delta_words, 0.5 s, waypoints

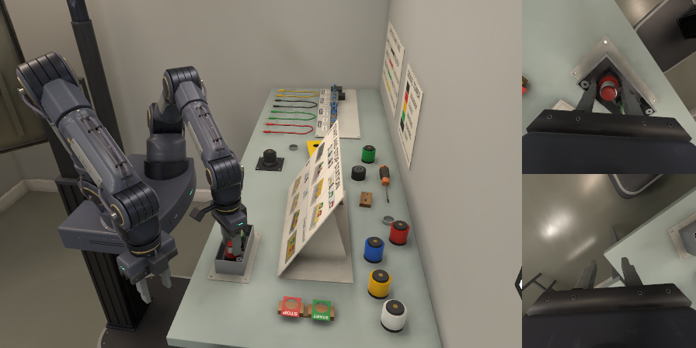R -254 648 600, -1 100 1, 66 0 75, 43. L -108 704 797, 0 100 0, -54 0 84, 43. Base. Camera 769, -2 52 85, 100 4 0

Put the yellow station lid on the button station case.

R right 0 L right 10 up 39 away 28 ccw 1 open 40
